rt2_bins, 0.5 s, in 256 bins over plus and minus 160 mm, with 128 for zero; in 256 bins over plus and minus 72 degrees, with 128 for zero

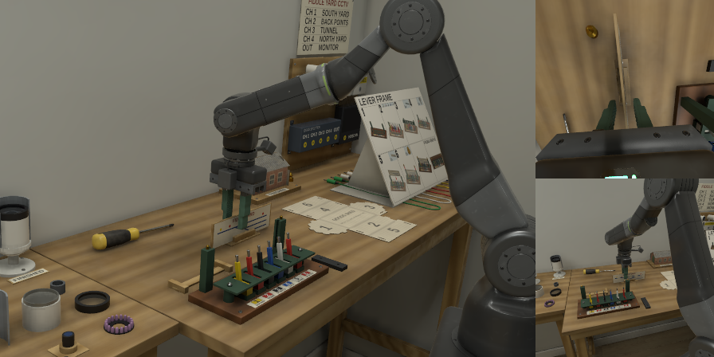R 599 -2 49, 0 0 -100, -97 23 0, 30. Base. Camera 104 1080 486, 36 -89 -28, -92 -39 8

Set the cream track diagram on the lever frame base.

0 128 128 128 128 128 128 254 128 128 128
